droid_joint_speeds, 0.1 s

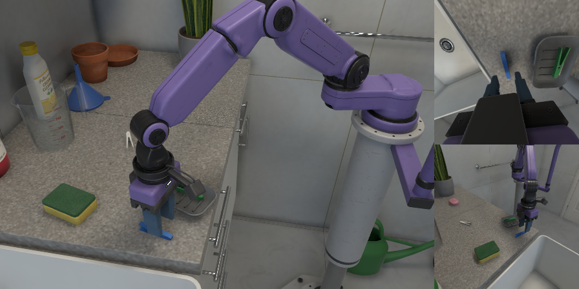R joints -13 -33 51 76 0 54 59, 464 367 49, 0 0 -100, -24 -97 0, 36. Camera 276 827 611, 13 -78 -61, -98 -18 1

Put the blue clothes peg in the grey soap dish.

[0.01, 0.16, 0.20, -0.32, 0.00, 0.12, -0.26, 0.62]
